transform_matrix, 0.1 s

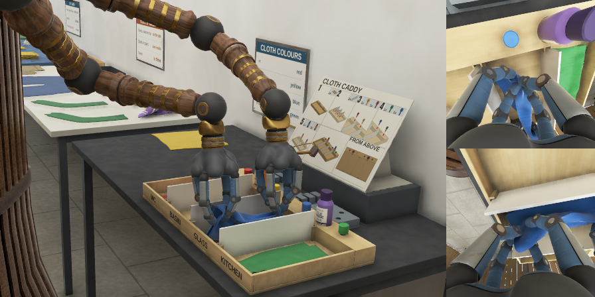R 553 -119 901, 10 -19 -98, 89 -43 17, 0, tips 0 -3 174, 27 0 179, 0 16 179, -25 0 179. L 723 -37 901, 9 -19 -98, 89 -43 16, 0, tips 0 6 176, 28 0 179, 0 -11 177, -20 0 179. Base. Camera 572 -1570 1521, -1 96 -29, 100 2 3
right matrix: 0.450 0.888 0.095 0.553 0.884 -0.428 -0.191 -0.119 -0.128 0.170 -0.977 0.901; gripper: 0.000; thumb: 0.000 -0.003 0.174; index: 0.027 0.000 0.179; middle: 0.000 0.016 0.179; ring: -0.025 0.000 0.179
left matrix: 0.447 0.890 0.091 0.723 0.886 -0.426 -0.185 -0.037 -0.126 0.163 -0.979 0.901; gripper: 0.000; thumb: 0.000 0.006 0.176; index: 0.028 0.000 0.179; middle: 0.000 -0.011 0.177; ring: -0.020 0.000 0.179
base: 0.000 0.000 0.000

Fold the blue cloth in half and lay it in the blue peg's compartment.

right matrix: 0.449 0.890 0.086 0.554 0.884 -0.427 -0.191 -0.121 -0.133 0.161 -0.978 0.899; thumb: 0.000 0.003 0.170; middle: 0.000 0.005 0.172; ring: -0.024 0.000 0.179
left matrix: 0.454 0.887 0.088 0.724 0.881 -0.432 -0.195 -0.039 -0.135 0.166 -0.977 0.899; thumb: 0.000 -0.003 0.171; middle: 0.000 0.003 0.169; ring: -0.019 0.000 0.179
